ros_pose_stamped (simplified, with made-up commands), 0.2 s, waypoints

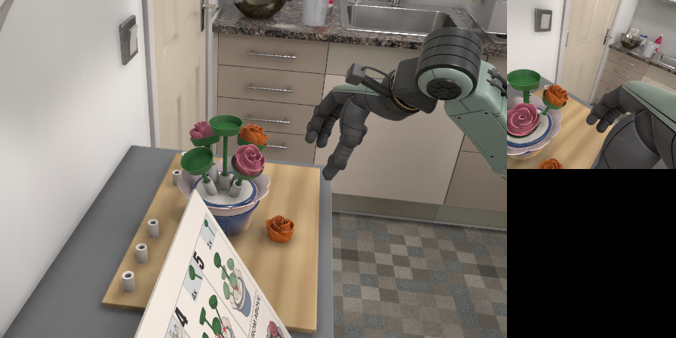R 480 111 194, 35 10 -93, 44 -90 6, 76, tips 19 9 149, 31 104 150, 8 103 150, -13 48 80. Camera 359 838 603, 27 -81 -52, -94 -34 5
pose: {position: {x: 0.4802, y: 0.1110, z: 0.1944}, orientation: {x: -0.957, y: -0.227, z: -0.183, w: 0.010}}
gripper: {position: 0.0759}
thumb: {thumb_x: 0.0193, thumb_y: 0.0086, thumb_z: 0.1485}
index: {index_x: 0.0306, index_y: 0.1038, index_z: 0.1500}
middle: {middle_x: 0.0079, middle_y: 0.1033, middle_z: 0.1502}
ring: {ring_x: -0.0132, ring_y: 0.0482, ring_z: 0.0798}

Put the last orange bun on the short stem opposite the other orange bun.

pose: {position: {x: 0.5000, y: 0.1156, z: 0.1489}, orientation: {x: -0.975, y: -0.161, z: -0.151, w: 0.005}}
thumb: {thumb_x: 0.0194, thumb_y: 0.0079, thumb_z: 0.1491}
index: {index_x: 0.0309, index_y: 0.1032, index_z: 0.1504}
middle: {middle_x: 0.0078, middle_y: 0.1034, middle_z: 0.1502}
ring: {ring_x: -0.0132, ring_y: 0.0483, ring_z: 0.0794}
